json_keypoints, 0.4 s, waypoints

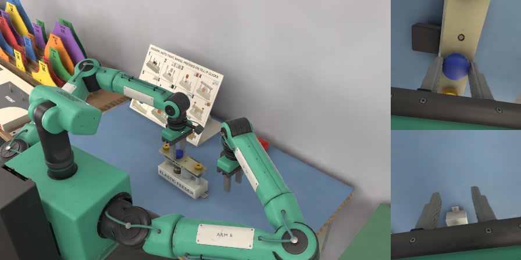R 410 -345 1034, 0 0 -100, -99 17 0, 46. L 485 -75 984, 0 0 -100, -99 17 0, 39. Base. Camera -426 -755 1924, 67 44 -59, 55 -83 0
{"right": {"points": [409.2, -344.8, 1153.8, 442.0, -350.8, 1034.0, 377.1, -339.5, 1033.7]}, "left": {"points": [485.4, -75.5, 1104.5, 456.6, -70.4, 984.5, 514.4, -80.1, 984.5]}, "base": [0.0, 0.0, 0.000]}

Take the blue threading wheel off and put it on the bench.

{"right": {"points": [413.9, -331.5, 1162.8, 446.7, -337.4, 1043.0, 381.8, -326.1, 1042.7]}, "left": {"points": [485.7, -75.1, 1116.4, 461.7, -70.6, 996.4, 509.8, -78.7, 996.4]}, "base": [-0.1, -0.1, 0.000]}
